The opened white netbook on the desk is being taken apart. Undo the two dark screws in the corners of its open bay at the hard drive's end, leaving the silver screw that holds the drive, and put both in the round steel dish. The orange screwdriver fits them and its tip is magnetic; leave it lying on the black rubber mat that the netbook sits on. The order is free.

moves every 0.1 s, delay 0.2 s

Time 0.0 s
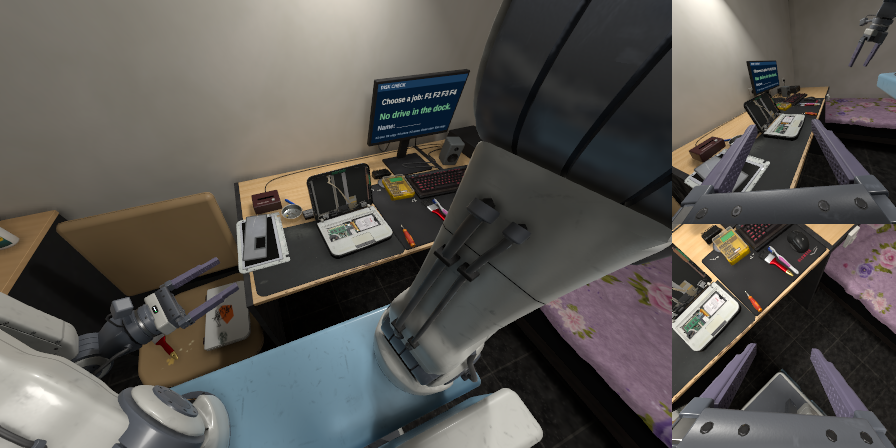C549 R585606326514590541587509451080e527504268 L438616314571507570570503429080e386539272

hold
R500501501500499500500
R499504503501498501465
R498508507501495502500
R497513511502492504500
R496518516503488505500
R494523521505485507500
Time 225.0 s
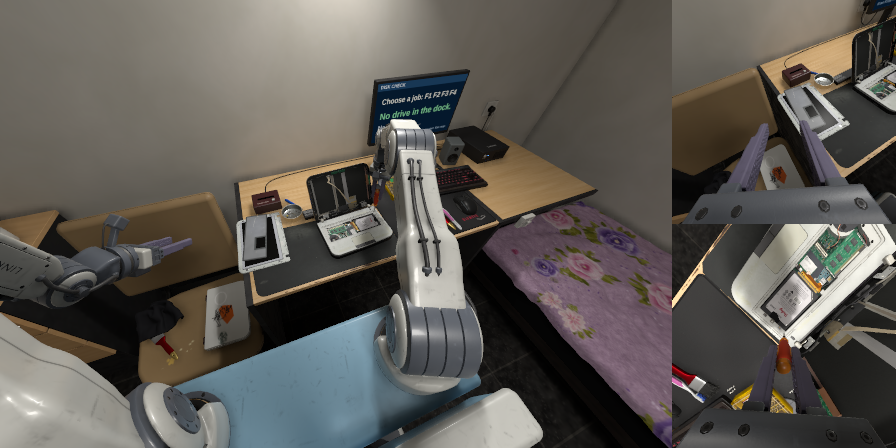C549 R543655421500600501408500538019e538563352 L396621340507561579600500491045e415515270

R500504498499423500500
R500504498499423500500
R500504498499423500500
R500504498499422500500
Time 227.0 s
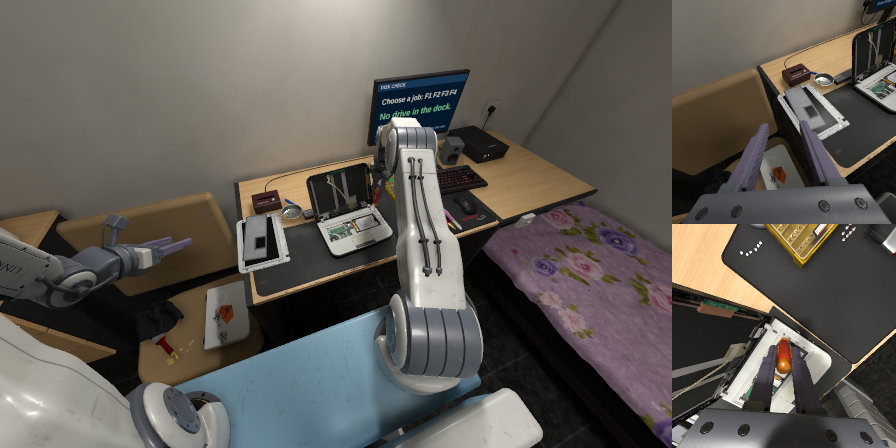C549 R542653420500600500573501432019e539562352 L396621340507561579600500491045e415515270

R500501500500576499500
R500500500500576499500
R500500500500576500500
R500501500500576500500
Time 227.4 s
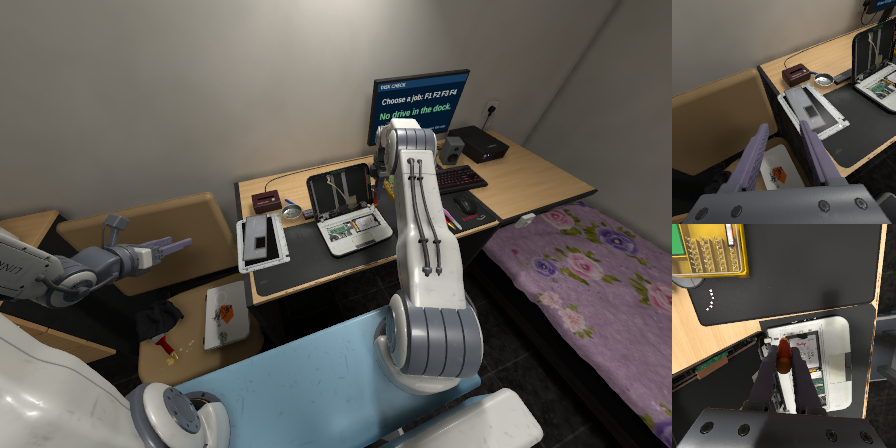C549 R542654421500600500502500400019e538563352 L396621340507561579600500491045e415515270

R500500500500577500500
R501500500500577500500
R501500500500576500500
R501500500500576500500
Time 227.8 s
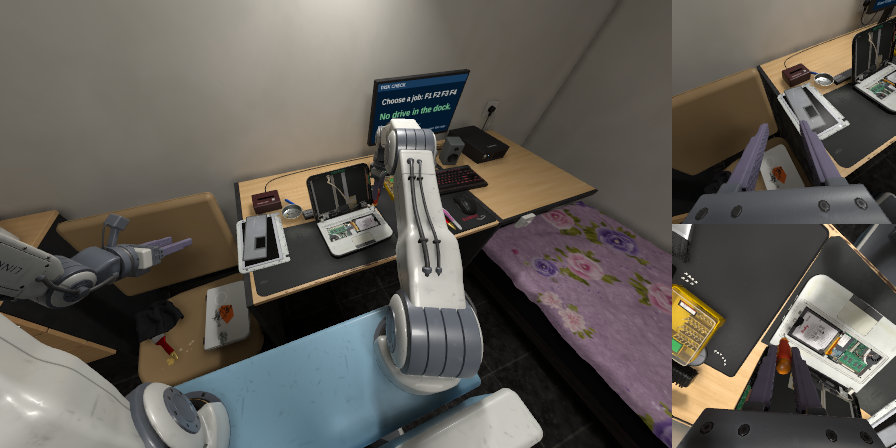C549 R542654421500600500428500430019e538563352 L396621340507561579600500491045e415515270

R501500500500576500500
R500500500500576500500
R500500500500576500500
R500500500500576500500
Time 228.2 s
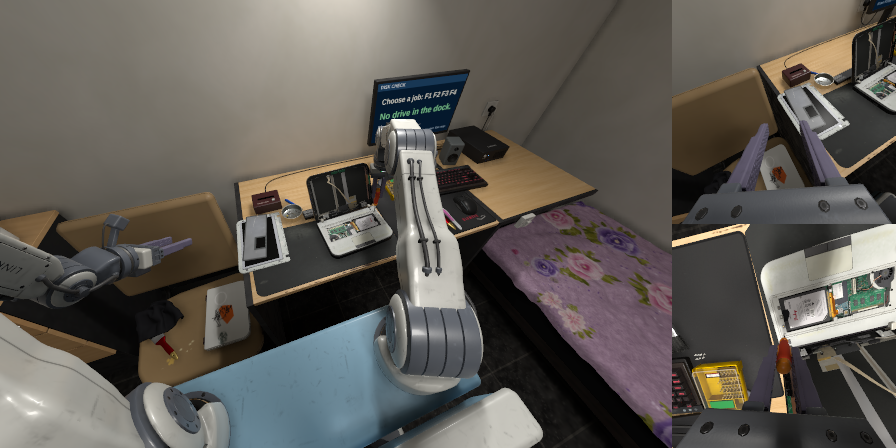C549 R543654421500600500400500504019e539563352 L396621340507561579600500491045e415515270

R500500500500577500500
R500500500500577500500
R500500499500576500500
R500500499500576500500
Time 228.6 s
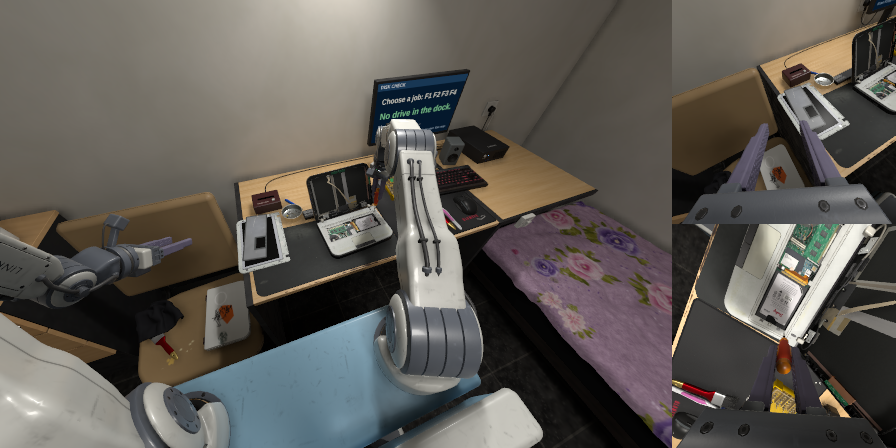C549 R543654421500600500434500576019e539564352 L396621340507561579600500491045e415515270

R500500499500576500500
R500501499500573500500
R500504499500554500500
R500507498
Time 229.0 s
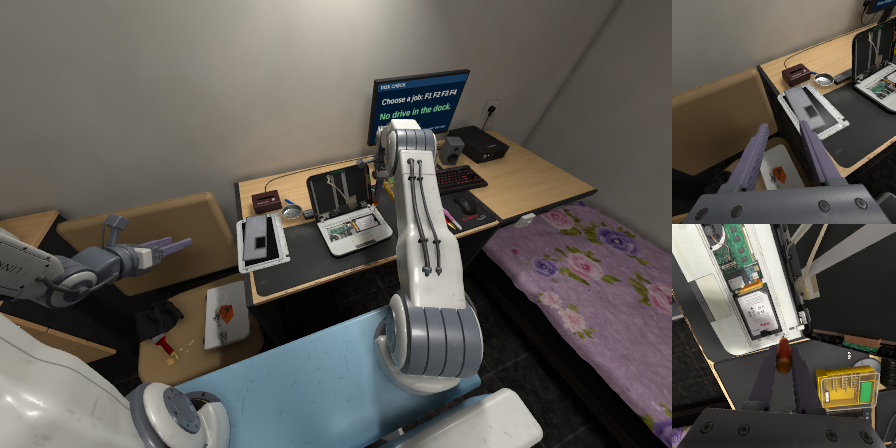C549 R543654420500600500519500598019e539563352 L396621340507561579600500491045e415515270

hold
hold
hold
hold
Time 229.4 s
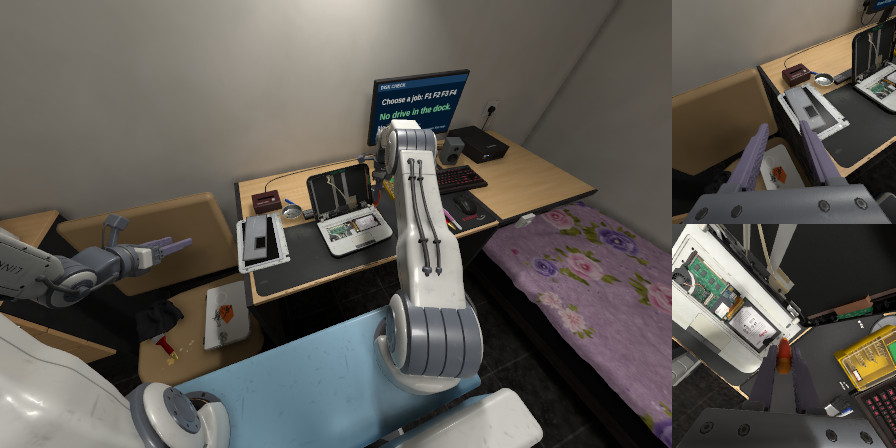C549 R543655420500600500545500589019e539563352 L396621340507561579600500491045e415515270

hold
hold
hold
R500505499500477500500
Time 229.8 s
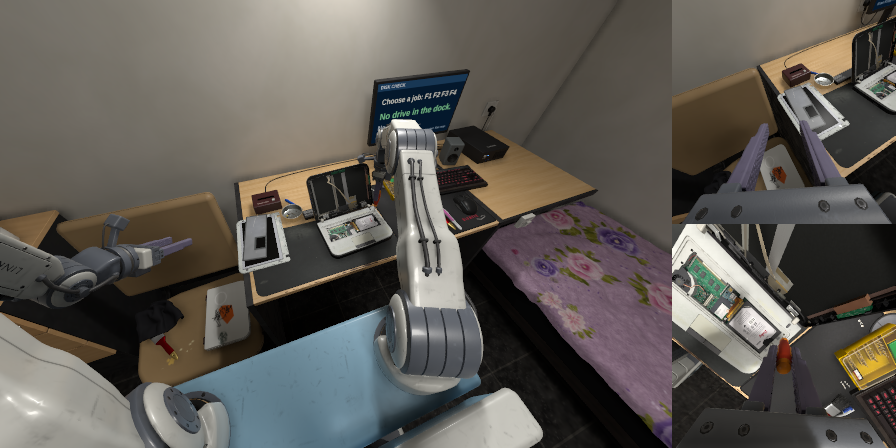C549 R543655420500600500546500589019e539563352 L396621340507561579600500491045e415515270

R500504499500455500500
R500504499500435500500
R499504499499427500500
R499504499499424500500
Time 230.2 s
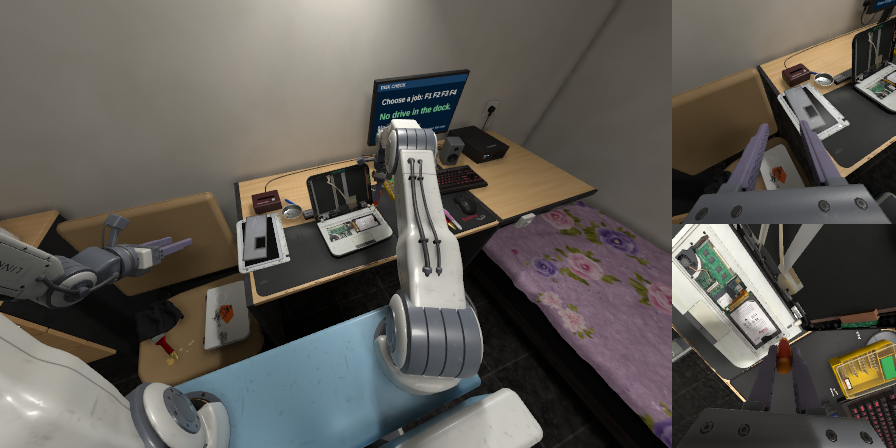C549 R543655420500600501522499597019e539563352 L396621340507561579600500491045e415515270

R499504499499423500500
R499504499499422500500
R499504499499422500500
R499504498499422500500
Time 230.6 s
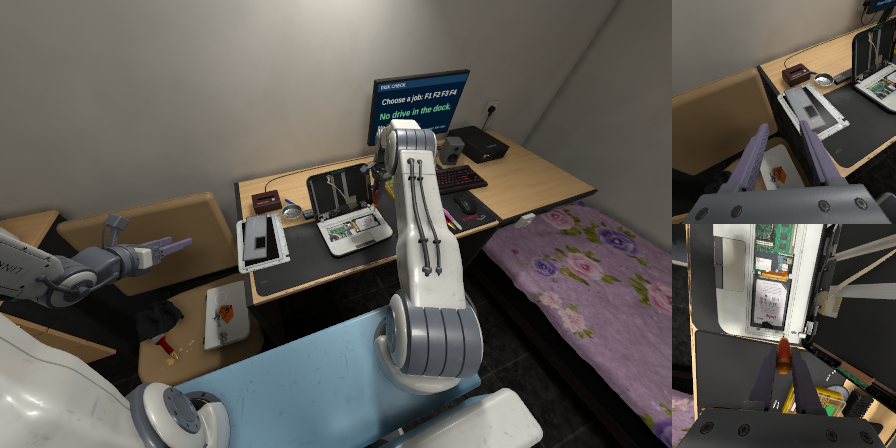C549 R543655421500600501446500584019e539563352 L396621340507561579600500491045e415515270

R499504498500422500500
R499504498500422500500
R499504498499423500500
R499504498499423500500
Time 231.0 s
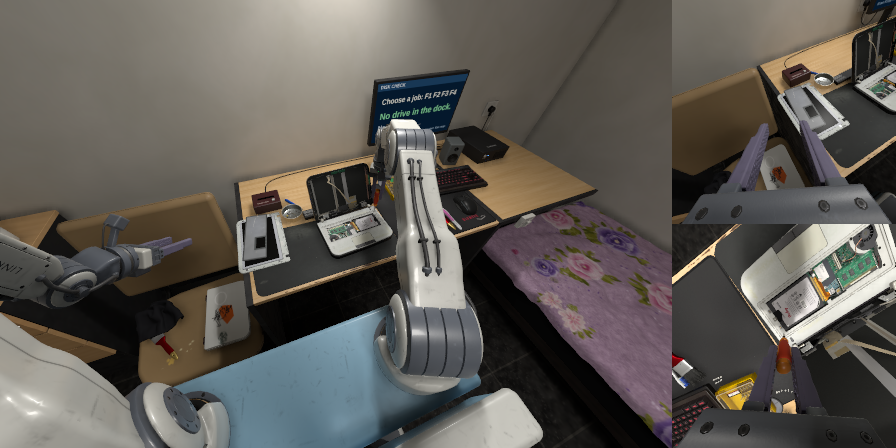C549 R542655421500600501402500519019e538563352 L396621340507561579600500491045e415515270

R499504498499423500500
R500504498499422500500
R500504498499422500500
R500504498499422499500
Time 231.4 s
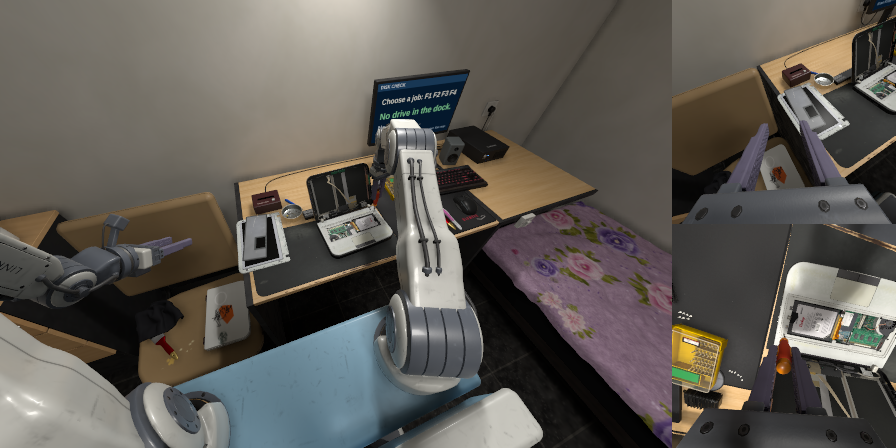C549 R542655421500600501425500434019e538563352 L396621340507561579600500491045e415515270

R500504498499422499500
R500504498500422499500
R500504498500422500500
R500504498500423500500
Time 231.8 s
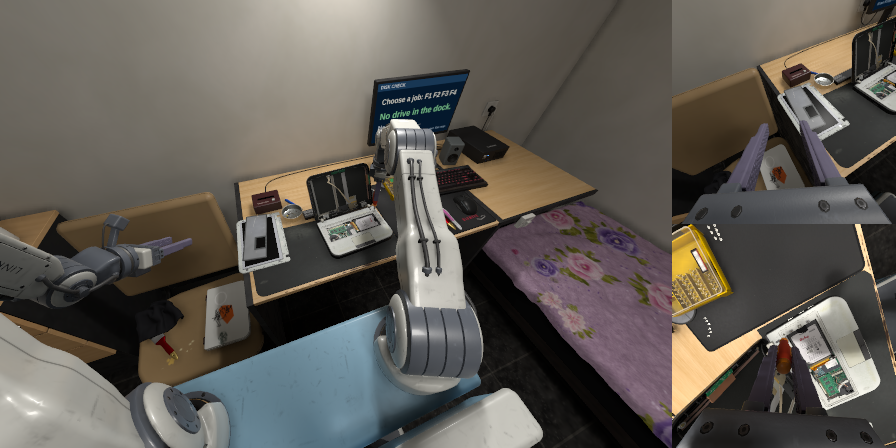C549 R542655420500600501497501400019e538563352 L396621340507561579600500491045e415515270

R501504498499423500500
R501504498499423500500
R501504499499426500500
R501499500500445500500
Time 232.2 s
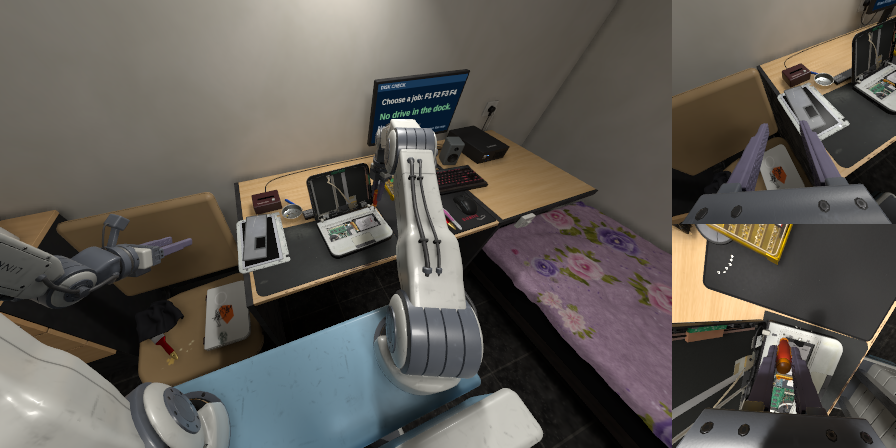C549 R542655420500600500563501422019e538563352 L396621340507561579600500491045e415515270

R501495501500470500500
R500494501500507500500
R500494501500539500500
R500497501500561500500
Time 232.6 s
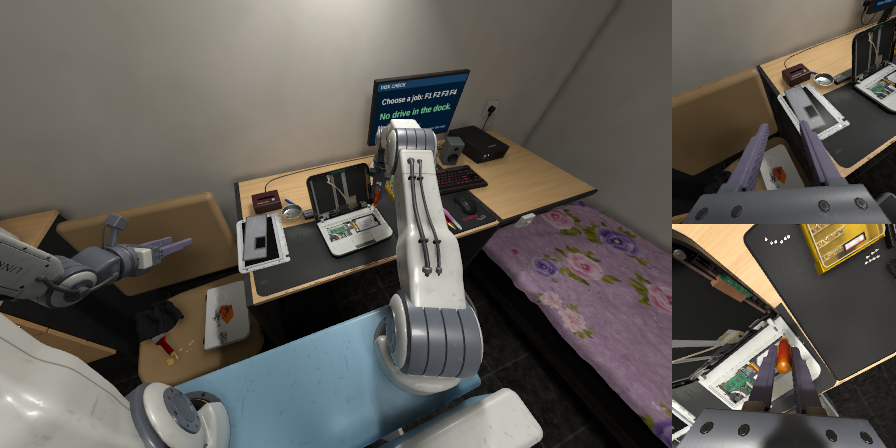C549 R542654420500600500594500466019e539563352 L396621340507561579600500491045e415515270

R500500501500571500500
R500501501500574499500
R500501500500575499500
R500501500500576500500
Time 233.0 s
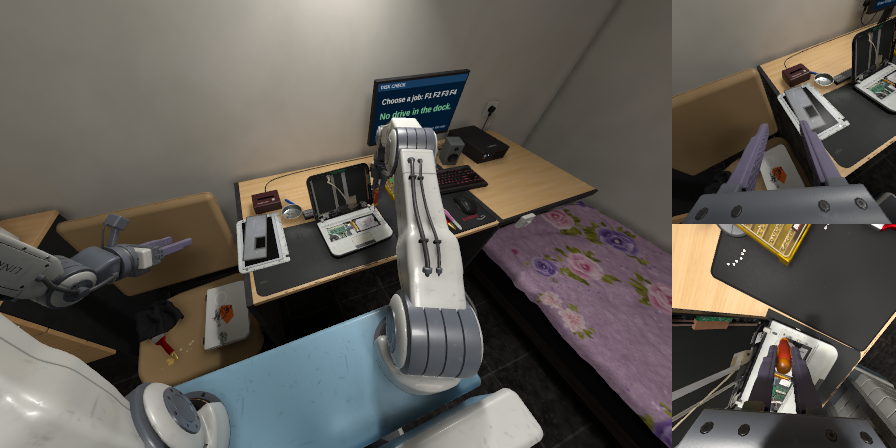C549 R542653421500600500558500419019e539563352 L396621340507561579600500491045e415515270

R500501500500576500500
R500501500500576500500
R500500500500576500500
R500500500500576500500
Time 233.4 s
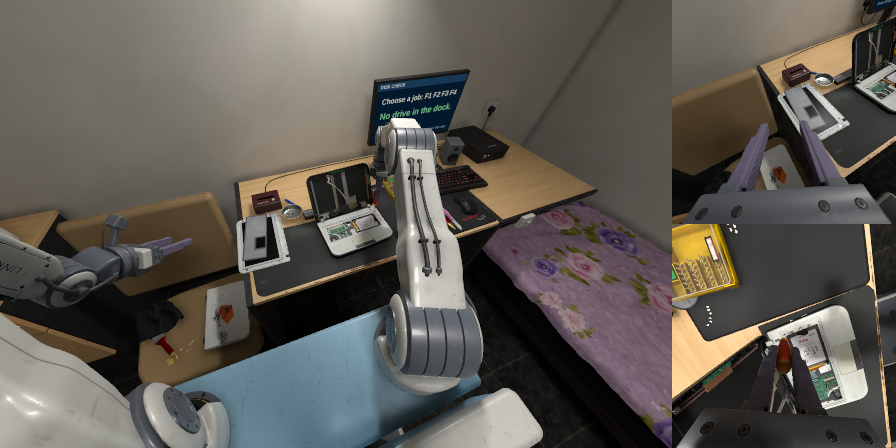C549 R542654421500600500482500402019e538563352 L396621340507561579600500491045e415515270

R500500501500577500500
R501500500500577500500
R501500500500577500500
R501499500500576500500
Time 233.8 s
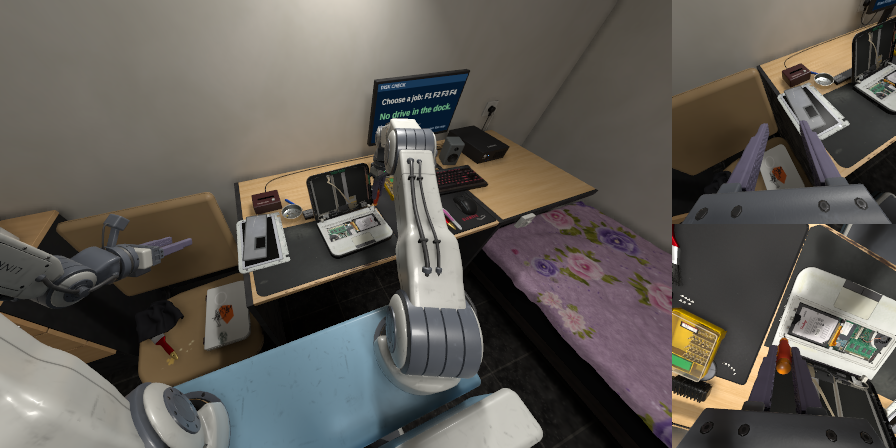C549 R542654421500600500411500455019e538563352 L396621340507561579600500491045e415515270

R501499500500576500500
R501500500500576500500
R500500500500576500500
R500500500500576500500
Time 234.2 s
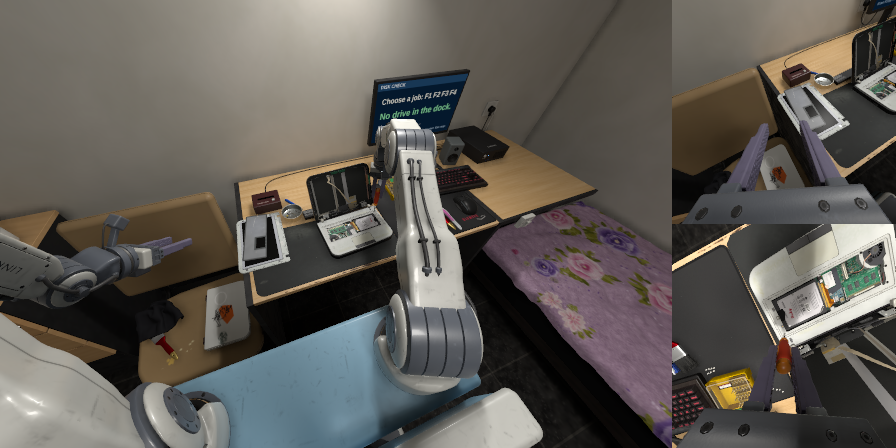C549 R543654421500600500406500534019e539563352 L396621340507561579600500491045e415515270

R500500499500576500500
R500500499500576500500
R500500499500576500500
R500500500500576500500
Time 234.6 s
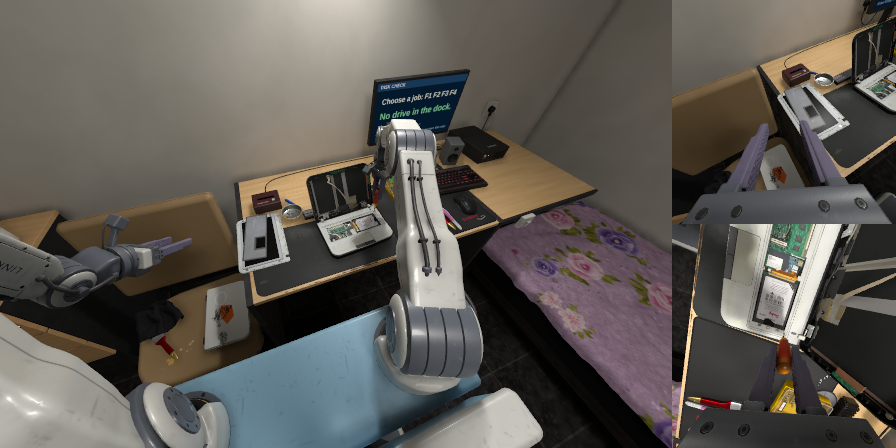C549 R543654421500600500451500587019e539564352 L396621340507561579600500491045e415515270

R500502499500573500500
R500504499500554500500
R500507498500532500500
R500506498
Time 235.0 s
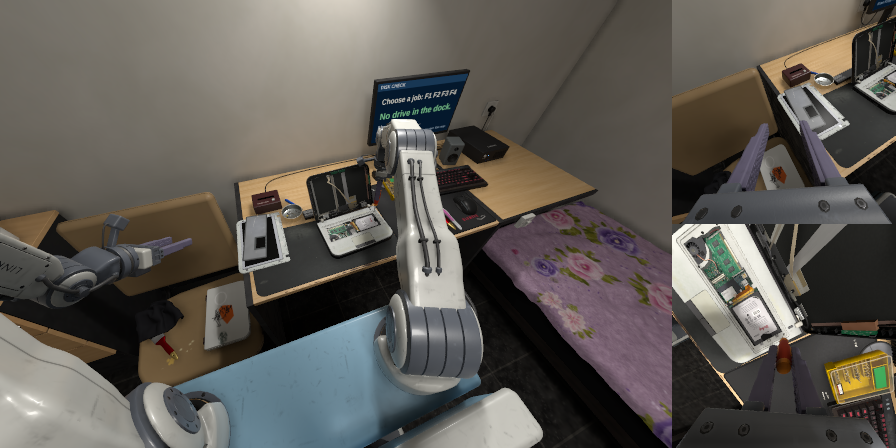C549 R543654420500600500528500596019e539563352 L396621340507561579600500491045e415515270

hold
hold
hold
hold
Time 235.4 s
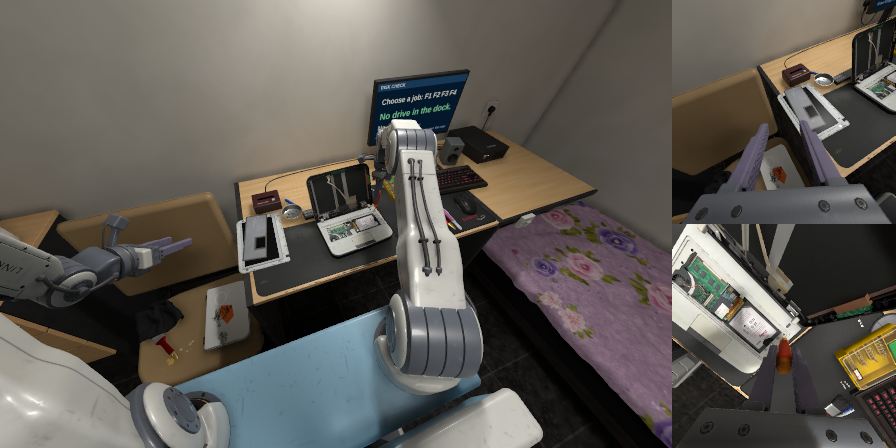C549 R543655420500600500546500589019e539563352 L396621340507561579600500491045e415515270

hold
hold
R499505499500477500500
R499504499500454500500
R499504499500435499500
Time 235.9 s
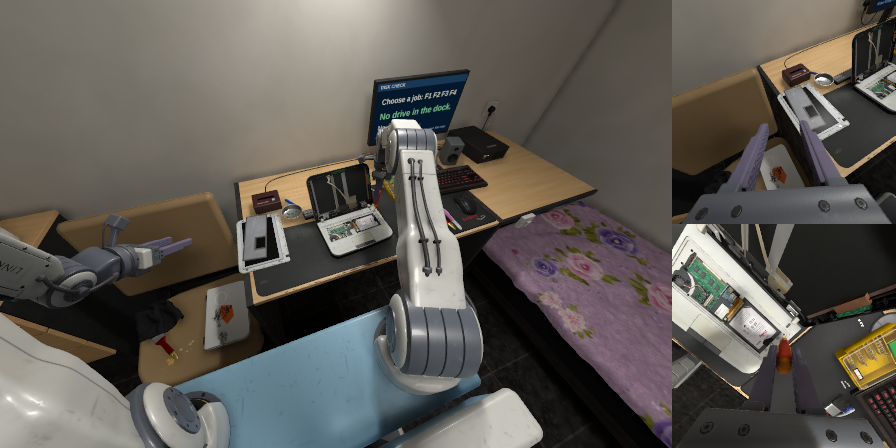C549 R543655420500600500546500589019e539563352 L396621340507561579600500491045e415515270

R499504499499427500500
R499504499499424500500
R500504499499423500500
R499504499499422500500
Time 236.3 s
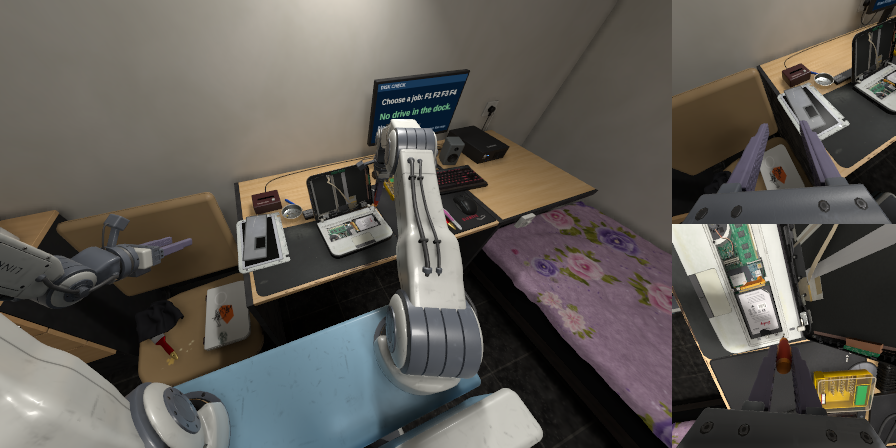C549 R543655420500600501484499599019e539563352 L396621340507561579600500491045e415515270

R499504499499422500500
R499504499499422500500
R499504498499422500500
R499504498499422500500
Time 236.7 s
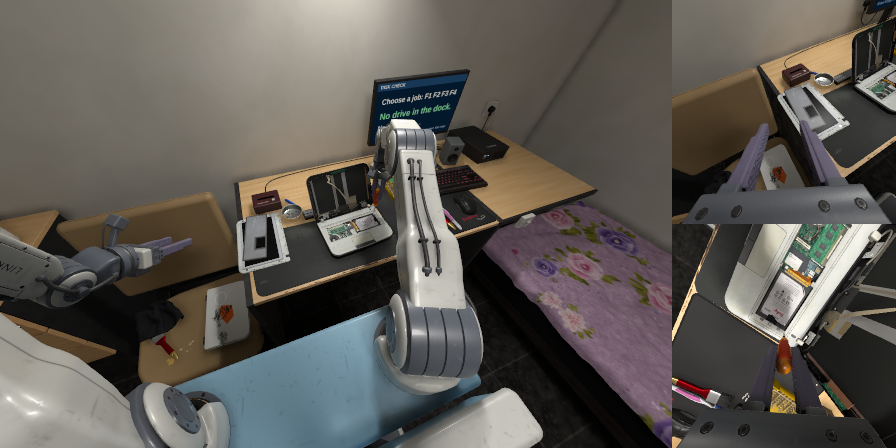C549 R543655421500600501412500548019e538563352 L396621340507561579600500491045e415515270

R499504498499422500500
R499504498499423500500
R500504498499423500500
R500504498499423500500
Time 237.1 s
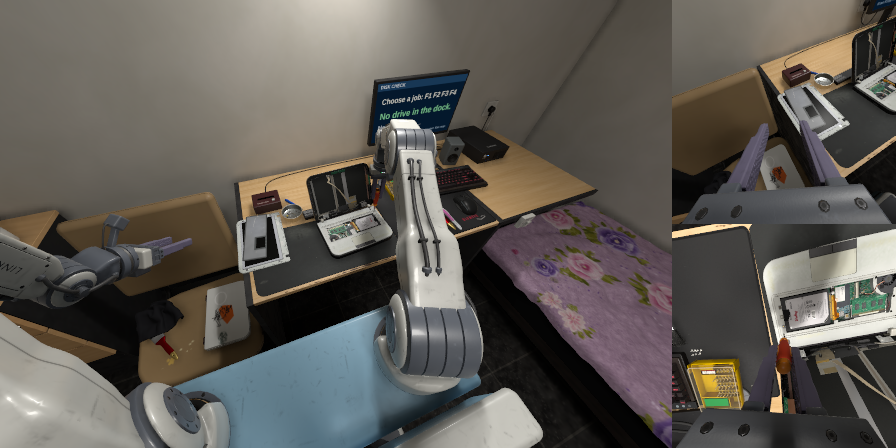C549 R542655421500600501402500478019e538563352 L396621340507561579600500491045e415515270

R500504498499422500500
R500504498499422500500
R500504498500422500500
R500504498500422500500
